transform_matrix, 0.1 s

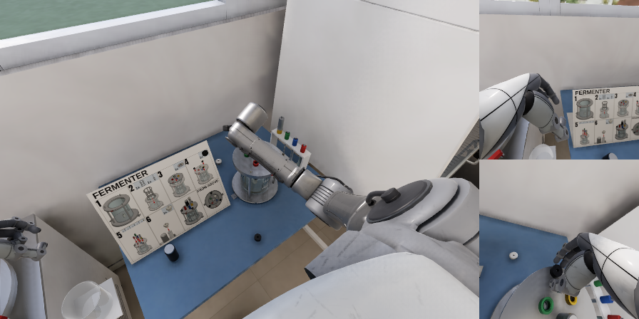R 673 -444 967, -1 -1 -100, 85 -53 0, 34, tips 14 26 134, 26 76 136, 7 76 135, -11 43 71. L 538 203 1123, 12 -56 -82, -98 -20 0, 18, tips 16 -27 122, 18 -75 123, 7 -47 80, -11 -43 71. Base. Head -34 48. Camera 120 -44 1617, 55 -37 -74, -56 -83 0
right matrix: 0.526 0.850 -0.009 0.673 0.850 -0.526 -0.008 -0.444 -0.012 -0.004 -1.000 0.967; gripper: 0.034; thumb: 0.014 0.026 0.134; index: 0.026 0.076 0.136; middle: 0.007 0.076 0.135; ring: -0.011 0.043 0.071
left matrix: 0.167 -0.979 0.119 0.538 -0.805 -0.205 -0.557 0.203 0.570 -0.003 -0.822 1.123; gripper: 0.018; thumb: 0.016 -0.027 0.122; index: 0.018 -0.075 0.123; middle: 0.007 -0.047 0.080; ring: -0.011 -0.043 0.071
base: 0.000 0.000 0.000
head: -0.592 0.838

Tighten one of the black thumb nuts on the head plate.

right matrix: 0.058 0.998 -0.004 0.674 0.998 -0.058 0.005 -0.444 0.005 -0.004 -1.000 0.967; gripper: 0.033; thumb: 0.015 0.027 0.134; index: 0.026 0.073 0.135; middle: 0.007 0.074 0.135
left matrix: 0.167 -0.979 0.120 0.538 -0.805 -0.205 -0.557 0.203 0.570 -0.004 -0.822 1.123; gripper: 0.017; ring: -0.011 -0.044 0.071
head: -0.591 0.838
